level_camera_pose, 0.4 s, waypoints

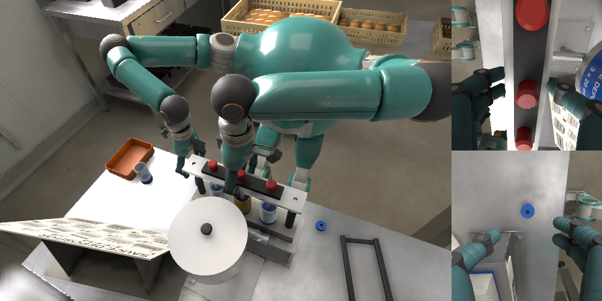R -162 648 480, 0 100 0, 43 0 90, 63, tips 0 -41 145, 12 39 146, -12 40 147. L -7 487 312, 1 100 0, -43 0 -90, 45, tips 0 31 145, 12 -31 146, -12 -31 147. Base. Camera 765, -7 77 63, 100 9 0
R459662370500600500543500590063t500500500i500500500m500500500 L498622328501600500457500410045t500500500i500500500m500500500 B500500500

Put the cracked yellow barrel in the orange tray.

R460638370500600500542500591063i500501500m500501500 L509601323501600500457500410031t500461482i500533488m500532489
